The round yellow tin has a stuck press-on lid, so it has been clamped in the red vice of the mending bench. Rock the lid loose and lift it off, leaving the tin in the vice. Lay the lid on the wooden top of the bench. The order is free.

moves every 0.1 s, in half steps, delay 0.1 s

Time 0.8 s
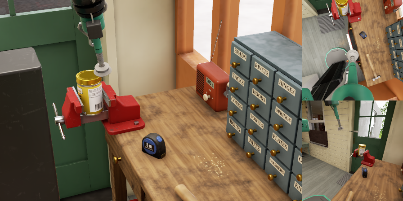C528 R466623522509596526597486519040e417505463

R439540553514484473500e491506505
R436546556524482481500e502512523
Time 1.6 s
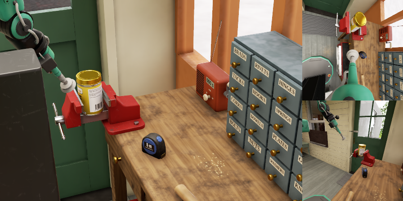C528 R438645545529583548578451538040e416512485

R444570553486488473500
R445570551483488473500
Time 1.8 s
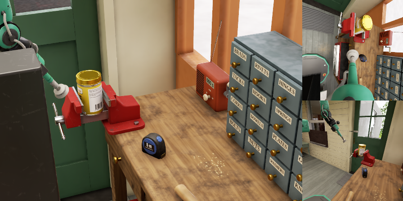C528 R432653551535582546571445544040e410518498

R450574549480488474500
R455576546480490474500
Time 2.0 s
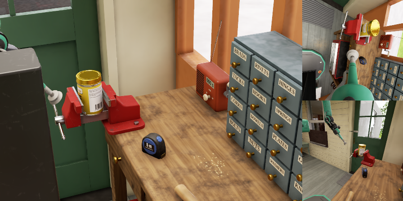C528 R426661557542581542563441551040e402527509

R460578542482490475500
R470574537484488479500
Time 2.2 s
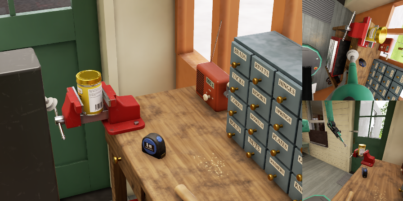C528 R420670562549579537554439558040e394536517

R483562527489490486500
R495544516492494491500
